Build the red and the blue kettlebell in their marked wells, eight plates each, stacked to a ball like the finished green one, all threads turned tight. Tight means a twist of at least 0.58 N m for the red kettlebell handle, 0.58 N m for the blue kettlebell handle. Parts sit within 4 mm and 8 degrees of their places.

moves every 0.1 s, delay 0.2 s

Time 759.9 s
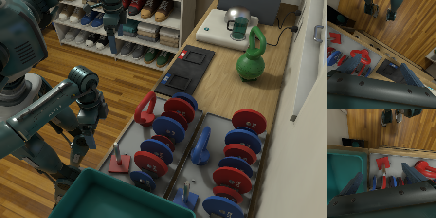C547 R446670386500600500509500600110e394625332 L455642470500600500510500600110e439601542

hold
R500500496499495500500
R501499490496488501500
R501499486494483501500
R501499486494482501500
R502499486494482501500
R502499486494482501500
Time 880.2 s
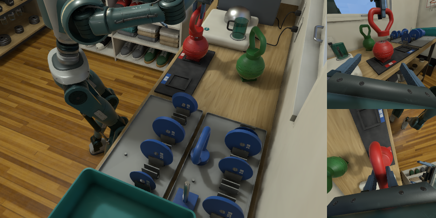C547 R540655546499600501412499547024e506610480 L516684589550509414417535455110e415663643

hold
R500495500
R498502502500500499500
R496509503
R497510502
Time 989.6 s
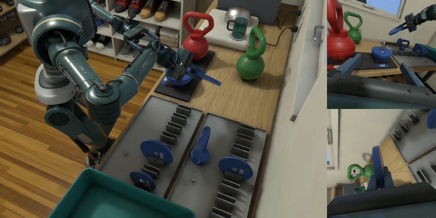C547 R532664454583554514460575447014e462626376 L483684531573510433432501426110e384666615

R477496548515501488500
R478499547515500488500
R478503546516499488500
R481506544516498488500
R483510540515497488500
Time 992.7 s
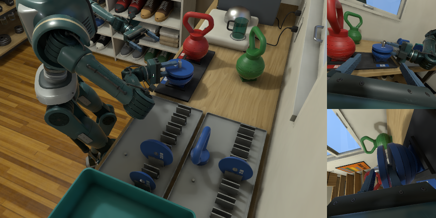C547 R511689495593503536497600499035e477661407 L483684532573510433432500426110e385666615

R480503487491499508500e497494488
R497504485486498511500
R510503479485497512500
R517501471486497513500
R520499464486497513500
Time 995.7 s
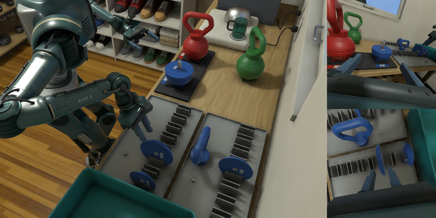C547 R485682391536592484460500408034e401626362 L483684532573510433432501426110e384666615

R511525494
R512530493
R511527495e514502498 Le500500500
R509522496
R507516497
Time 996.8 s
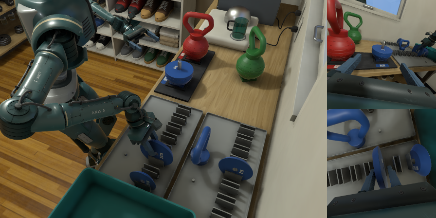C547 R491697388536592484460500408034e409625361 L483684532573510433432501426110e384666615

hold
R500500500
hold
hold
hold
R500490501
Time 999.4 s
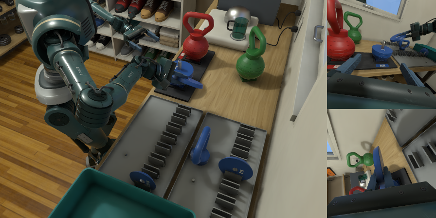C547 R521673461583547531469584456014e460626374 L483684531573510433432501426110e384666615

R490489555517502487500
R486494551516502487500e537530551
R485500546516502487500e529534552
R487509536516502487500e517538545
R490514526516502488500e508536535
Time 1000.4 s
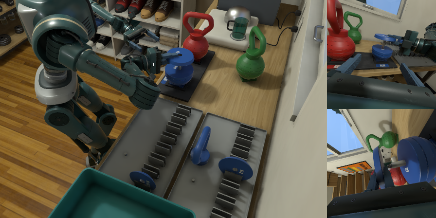C547 R513676496593505536496600499014e483650408 L483684531573510433432501426110e384666615

R499503500500499499500
R499510500
R499514500
R499513501
R499515500
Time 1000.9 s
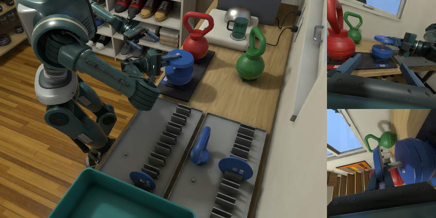C547 R513680496593505537495600498014e483652409 L483684531573510433432501426110e384666615

R499516500
R499511500
hold
hold
R499498500501499498510
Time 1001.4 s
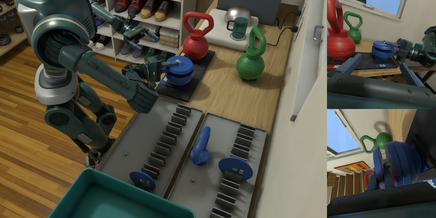C547 R513687497593505537495600498014e481655410 L483684532573510433432501426110e384666615

R499498500501499498508
hold
hold
R497498499
R490498496e500500500
R480498492e498502497
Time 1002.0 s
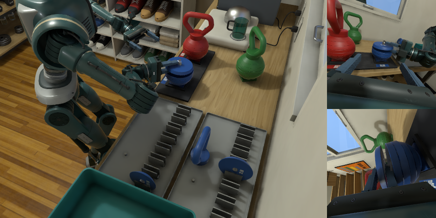C547 R513687497593504537496600499023e481655409 L483684532573510433432501426110e384666615

R468499487e494507495
R462500484499501500500e492509493
R472501483494502504500
R491502482488503508504
R510501475484504510500
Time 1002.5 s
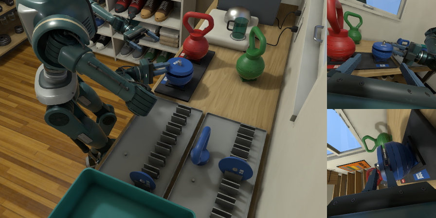C547 R501687491593505537496600498022e479657407 L483684532573510433432501426110e384666615

R522498466484503510500
R527495459484502510500e488460459
R528494455485502509503e482459458
R526493453485501509500e474461459
R523492450485500509500
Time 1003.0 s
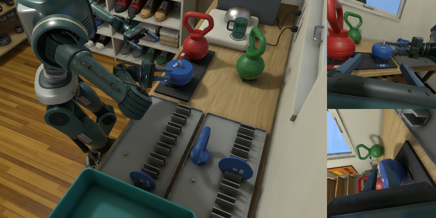C547 R509686475592529527479593471030e474641389 L483684531573510433432501426110e384666615

R520492449485500509500
R518492448484500509504
R516492448484499509500
R515492448485498509500
R514493448485498508500
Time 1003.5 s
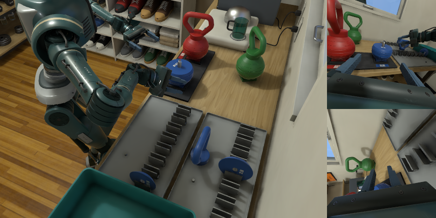C547 R520682448585550516465577447034e453627370 L483684532573510433432501426110e384666615

R514493449485499508500
R514494450485499509500
R516495450485498509500
R517496448484497510500
R518496448485497511500
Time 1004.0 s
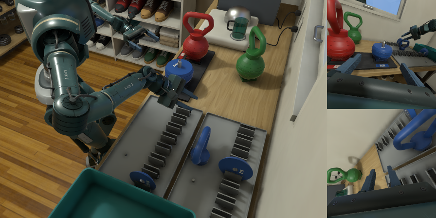C547 R528678421576565503456554428034e438626364 L483684532573510433432501426110e384666615

R520498449486496511500
R523501451486495512500
R524505453486495513500
R525509456487495513500
R526517459487494513500e530493512 Le501500500
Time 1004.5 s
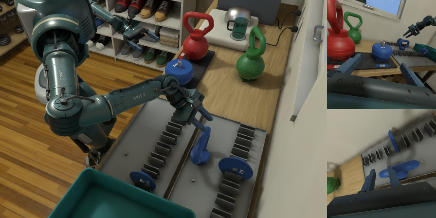C547 R539677394562578489454524414034e441625365 L483684531573510433432501426110e384666615

R525521465488494512500
R517513479492496507500
R505507493
hold
hold
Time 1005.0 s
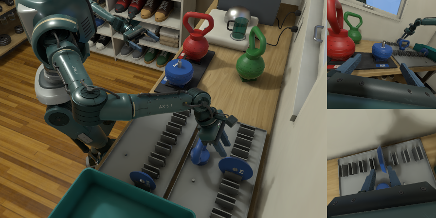C547 R550685377548585479460500409034e453623370 L483684532573510433432501426110e384666615

R506512496
R513523493
R516528492
R515525493
R511520495
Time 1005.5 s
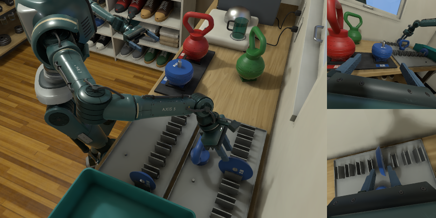C547 R554691376548585479460500409034e457624373 L483684532573510433432501426110e384666615

R508515496
R504508498
hold
hold
R500500500500500500466
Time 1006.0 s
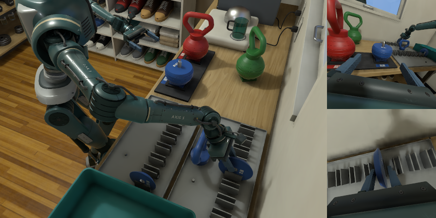C547 R558699373548585478460500409034e462626376 L483684532573510433432501426110e384666615

hold
R500500500
hold
hold
hold
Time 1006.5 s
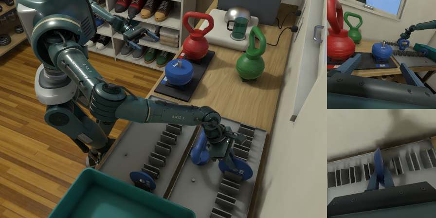C547 R558699373548585478460499409014e462626376 L483684532573510433432501426110e384666615

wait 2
R500489500
R500477501
R501462500
R500453503501500498500
R498455510505502493500
R496462520510505488500
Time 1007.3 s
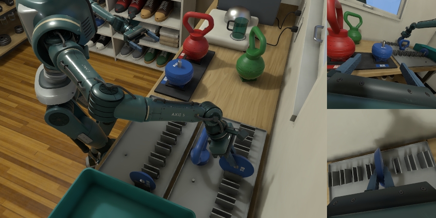C547 R558690373547586479459499409014e459623374 L483684531573510433432501426110e385666615

R490471534512506487500
R486476546513505487500
R483482552513504488500
R482485553513504488500
R480488554513504489500
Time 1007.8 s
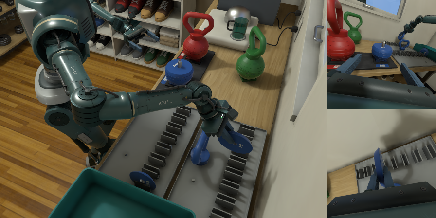C547 R553674389561578490454525415014e449624368 L483684531573510433432501426110e384666615

R479488554514503490500
R478489553514502490500
R478490553514502489500
R478492553515501490500
R479491553515501490500e507498503
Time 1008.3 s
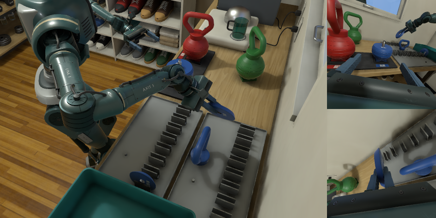C547 R543669417574567504457553427014e445625366 L483684531573510433432501426110e384666615

R479491553515501490500e514497506 Le499499499
R479492554516500491500e520499509
R481493554516500491500e524502513
R482493554515500491500e532502518
R481494555515500490500
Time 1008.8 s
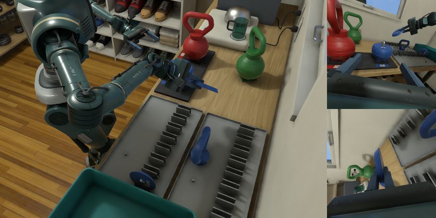C547 R532666446584551519466577446014e453624370 L483684531573510433432501426110e384666615

R481495554516499490500
R480498554516499490500
R481500553516499490500
R481505552516499490500e536528547
R482510548517499489500
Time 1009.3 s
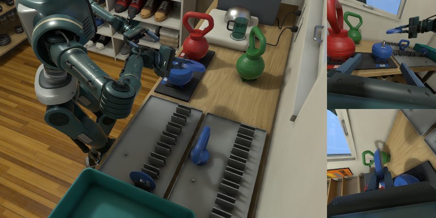C547 R522666474591530530480593470014e474632387 L483684531573510433432501426110e385666615

R483519541517498489500
R486524532516498490500
R492516518510498493500
hold
R499497500
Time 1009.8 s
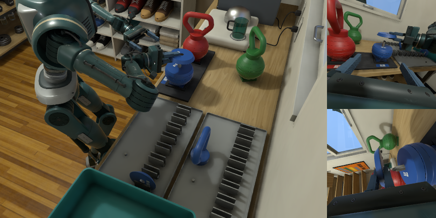C547 R513675496593505537496600498014e482651407 L483684532573510433432501426110e384666615

hold
R500498500
R500503501500501499500
R499508501e501504506
R499511501e501504506
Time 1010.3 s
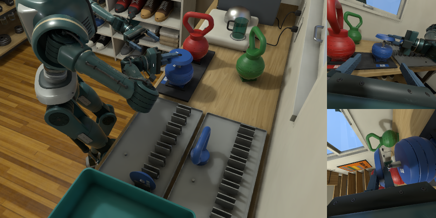C547 R513676496593504538496600499014e482651407 L483684532573510433432501426110e384666615

R499510500
R500509499
R499508500
R500504500
R499502500
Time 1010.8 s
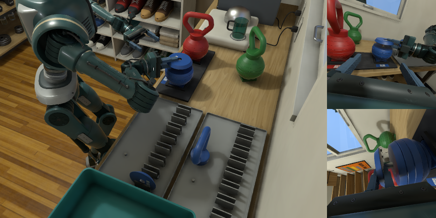C547 R513682497593504537496600499014e482654409 L483684532573510433432501426110e385666615

hold
hold
R499498500500500499510
R499498500500500499508
hold
hold
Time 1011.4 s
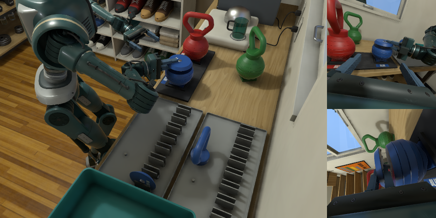C547 R513683497593504537496600498024e481654409 L483684532573510433432501426110e384666615

R495499498
R487499495
R476500491
R469501487e493508495
R472503486497500503500e495502493
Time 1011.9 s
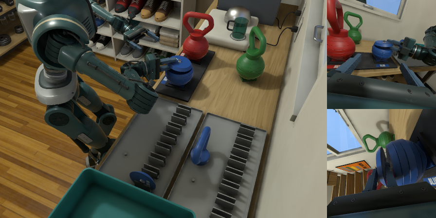C547 R510683495593504537497600498023e480656408 L483684532573510433432501426110e384666615

R484505487491499508500
R499506482487498511504
R512506473486497512500
R519506464486497513500
R523506457486497513500e477457453
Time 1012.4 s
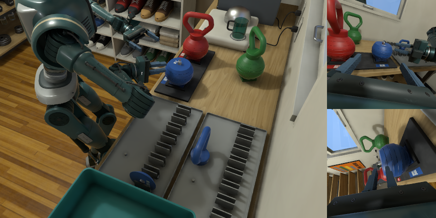C547 R502685487591519537486598485026e477649397 L483684532573510433432501426110e384666615

R522505452485498513504e470459456
R518505448485499513500e462466458
R512504446486499512500e456473462
R507504445486499512500
R501503446486500512503
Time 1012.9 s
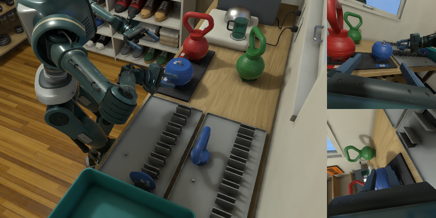C547 R512688463581549532465584459030e460630374 L483684532573510433432501426110e384666615

R496502447486500511500
R491500450486499510500
R488499451487499510500
R485498451487499510500e453506490
R481496449487499510500
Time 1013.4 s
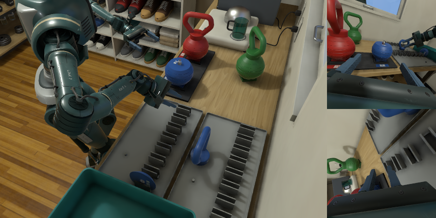C547 R511689435569570518451564440033e434627363 L483684532573510433432501426110e384666615

R477495450487498510500
R474494450487497510500
R472493451488496510500
R470491451488495509500e454498505
R469491452489495508500e455499508
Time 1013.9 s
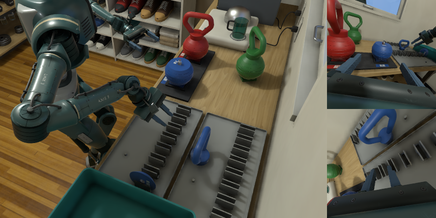C547 R500686408555583502444539427033e409628361 L483684532573510433432501426110e384666615

R468491453490494508500e456496510
R468492454490493508500e459491511
R468494454489492507500e463490513
R472502454489491507500e470492512
R477513454490489508500e480492509
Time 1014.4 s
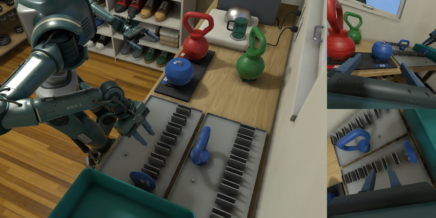C547 R483681383543590491449516416033e386625367 L483684532573510433432501426110e384666615

R485516464492491506500
R493509483495495503500
hold
R500500500
hold
